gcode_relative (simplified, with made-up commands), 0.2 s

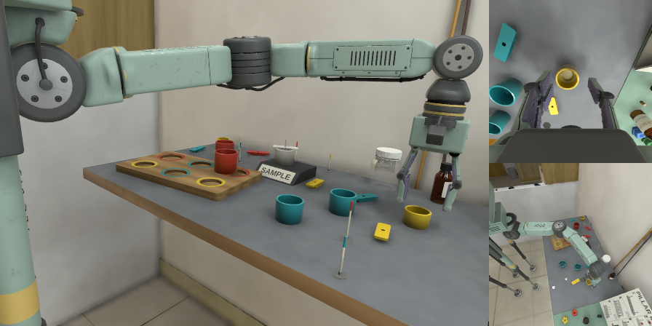R 640 -509 60, 0 0 -100, 0 -100 0, 62. Base. Camera -43 -545 273, 81 52 -27, 55 -83 6

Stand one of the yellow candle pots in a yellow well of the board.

G91 G1 X-0.2 Y0.0 Z-1.8
